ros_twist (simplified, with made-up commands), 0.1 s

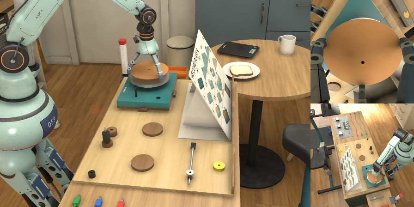R 452 258 114, 0 0 -100, 97 25 0, 142, tips 0 -87 143, 77 45 142, -78 45 142. Base. Camera 760 -1206 869, -16 83 -53, 99 16 -5

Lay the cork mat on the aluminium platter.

twist: {linear: {x: 0.001, y: -0.001, z: -0.031}, angular: {x: 0.00, y: 0.00, z: 0.00}}
gripper: {position: 0.142}
thumb: {thumb_x: 0.000, thumb_y: 0.000, thumb_z: 0.000}
index: {index_x: 0.000, index_y: 0.000, index_z: 0.000}
middle: {middle_x: 0.000, middle_y: 0.000, middle_z: 0.000}
cmd_vel: {linear: {x: 0.000, y: 0.000}, angular: {z: 0.00}}
